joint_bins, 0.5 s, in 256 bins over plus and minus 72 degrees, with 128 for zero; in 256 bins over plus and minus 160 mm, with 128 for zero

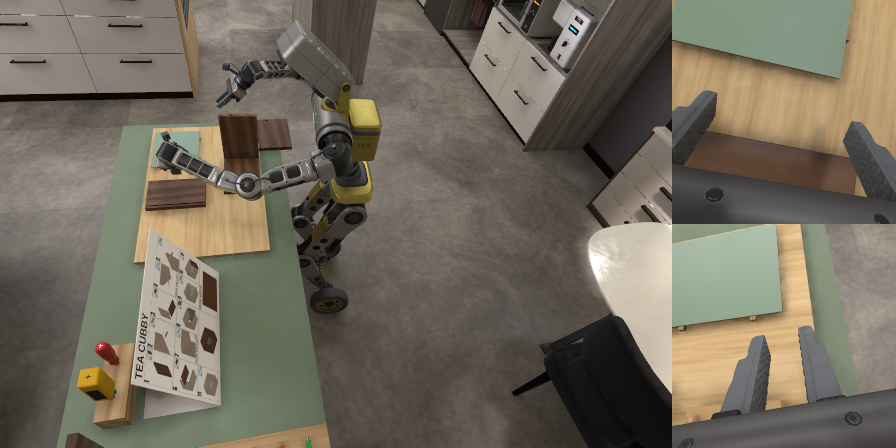R joints 31 66 -22 129 51 -72 -143, 480 -277 1013, 73 13 -67, 17 -99 0, 24. L joints 72 12 -54 48 -96 81 -58, 607 36 941, 5 -57 -82, -100 -9 0, 100. Torso joints 401. Base. Camera 247 1193 2019, -15 -62 -77, -99 10 11

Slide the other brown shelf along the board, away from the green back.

128 128 128 128 128 128 128 56 122 127 126 123 127 122 121 233 128 128 128 128
